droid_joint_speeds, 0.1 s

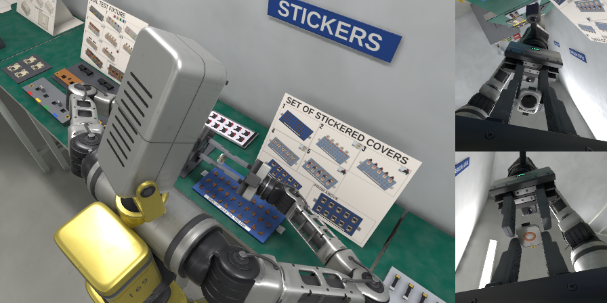R joints 57 48 -85 115 8 41 -161, 313 24 200, -19 94 28, -82 0 -57, 29. L joints 68 67 -93 125 3 32 -152, 324 46 182, 0 -100 0, 82 0 57, 36. Torso joints 377. Base. Camera -105 -349 899, 49 42 -76, 65 -76 0

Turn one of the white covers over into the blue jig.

[-0.01, 0.01, 0.00, -0.04, -0.01, 0.05, 0.01, 0.76, -0.01, 0.04, 0.00, 0.02, 0.00, 0.02, -0.01, 0.67, 0.000, 0.000, 0.000, 0.00]
